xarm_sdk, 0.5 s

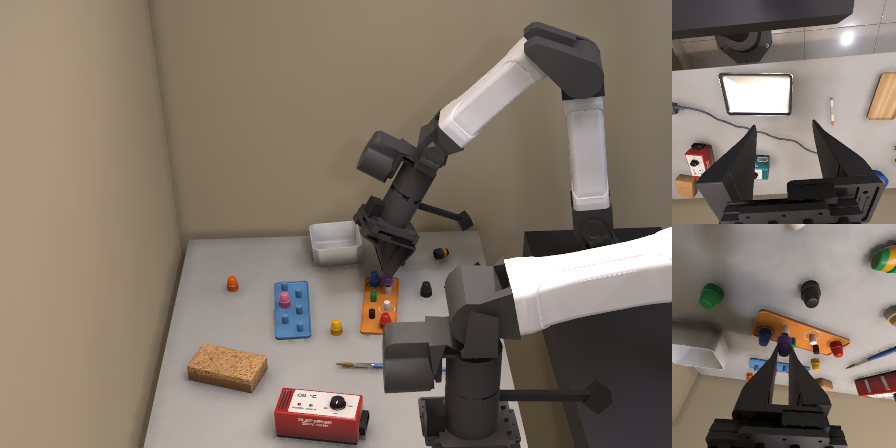R 408 -335 51, 47 12 -87, -24 97 0, 15. L 306 302 190, 1 0 -100, -2 100 0, 75. Camera 469 1142 1044, 2 -85 -52, -100 0 -4
right.set_servo_cartesian([408.1, -335.5, 51.1, -179.9, 29.2, -166.1])
right.set_gripper_position(175)
left.set_servo_cartesian([305.7, 301.6, 189.9, 179.8, 0.3, -178.9])
left.set_gripper_position(850)

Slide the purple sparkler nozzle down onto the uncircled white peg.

right.set_servo_cartesian([406.7, -336.2, 37.2, -180.0, 29.2, -166.1])
right.set_gripper_position(62)
left.set_servo_cartesian([305.6, 301.7, 189.9, 179.8, 0.3, -178.9])
